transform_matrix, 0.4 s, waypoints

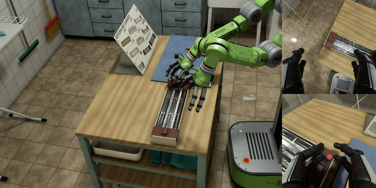R 602 25 83, 69 24 -68, 33 -94 1, 24, tips 18 -20 147, 18 20 147, -18 21 146, -18 -20 147. L 504 400 274, 43 8 -90, 21 -98 1, 126, tips 18 74 147, 18 -74 147, -18 -74 147, -18 74 147. Base. Camera 527 1486 1246, 13 -75 -65, -99 -9 -10
right matrix: 0.641 0.334 0.691 0.602 0.233 -0.943 0.239 0.025 0.731 0.008 -0.682 0.083; gripper: 0.024; thumb: 0.018 -0.020 0.147; index: 0.018 0.020 0.147; middle: -0.018 0.021 0.146; ring: -0.018 -0.020 0.147
left matrix: 0.876 0.213 0.432 0.504 0.198 -0.977 0.081 0.400 0.439 0.015 -0.898 0.274; gripper: 0.126; thumb: 0.018 0.074 0.147; index: 0.018 -0.074 0.147; middle: -0.018 -0.074 0.147; ring: -0.018 0.074 0.147
base: 0.000 0.000 0.000

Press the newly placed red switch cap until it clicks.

right matrix: 0.641 0.334 0.691 0.603 0.233 -0.943 0.239 0.025 0.731 0.008 -0.682 0.086; gripper: 0.025; middle: -0.018 0.020 0.146
left matrix: 0.876 0.213 0.433 0.504 0.198 -0.977 0.081 0.400 0.440 0.015 -0.898 0.274
